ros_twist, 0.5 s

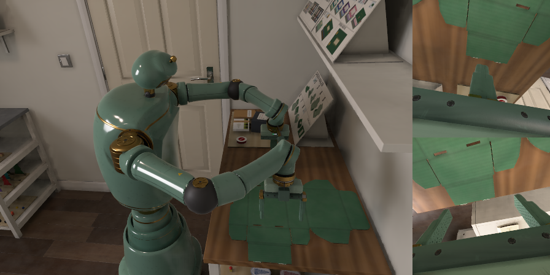R 570 -265 136, 0 -21 -98, 100 1 0, 110. L 561 125 137, 0 22 -98, -100 0 0, 0. Base. Camera 485 -972 845, -16 85 -51, 99 15 -7

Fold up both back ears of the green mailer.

right_twist: {linear: {x: -0.002, y: 0.000, z: -0.026}, angular: {x: -0.01, y: -0.02, z: 0.00}}
right_gripper: {position: 0.110}
left_twist: {linear: {x: -0.001, y: 0.000, z: -0.026}, angular: {x: 0.00, y: 0.00, z: 0.00}}
left_gripper: {position: 0.000}
cmd_vel: {linear: {x: 0.000, y: 0.000}, angular: {z: 0.000}}
